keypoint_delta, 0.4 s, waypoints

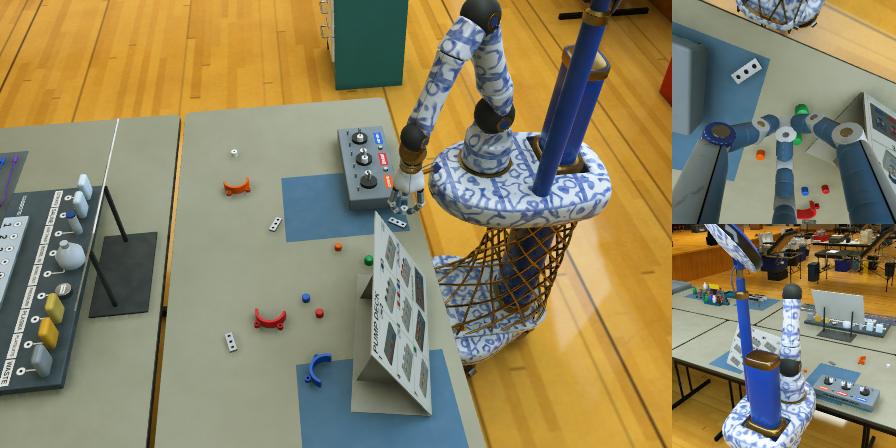R 177 1222 1216, -4 100 -1, -6 -2 -100, 15, tips 0 -14 146, 14 8 146, -14 9 146. Base. Camera 2166, -1 73 69, 100 1 0

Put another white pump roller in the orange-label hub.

R449506595500500481481499517t499506497i489495494m513494493
